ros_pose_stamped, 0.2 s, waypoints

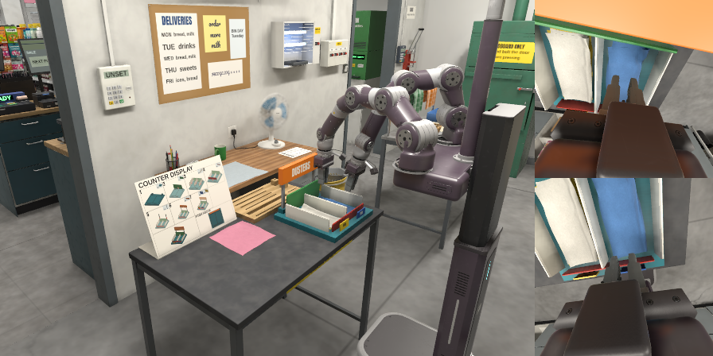R 378 27 152, 23 0 -97, 0 -100 0, 17. L 518 29 147, 1 0 -100, 1 -100 0, 17. Base. Camera -382 1447 832, 61 -70 -37, -75 -66 -1
right_pose: {position: {x: 0.3779, y: 0.0269, z: 0.1522}, orientation: {x: -0.993, y: 0.000, z: -0.116, w: 0.001}}
right_gripper: {position: 0.0169}
left_pose: {position: {x: 0.5178, y: 0.0285, z: 0.1470}, orientation: {x: -1.000, y: -0.003, z: -0.004, w: 0.002}}
left_gripper: {position: 0.0172}
base: {forward: 0.0000, left: 0.0000, turn_left: 0.000}

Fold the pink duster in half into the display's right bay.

right_pose: {position: {x: 0.3778, y: 0.0353, z: 0.1555}, orientation: {x: -0.993, y: -0.001, z: -0.115, w: 0.003}}
left_pose: {position: {x: 0.5176, y: 0.0371, z: 0.1508}, orientation: {x: -1.000, y: -0.003, z: -0.003, w: 0.004}}
base: {forward: -0.0004, left: -0.0008, turn_left: 0.000}
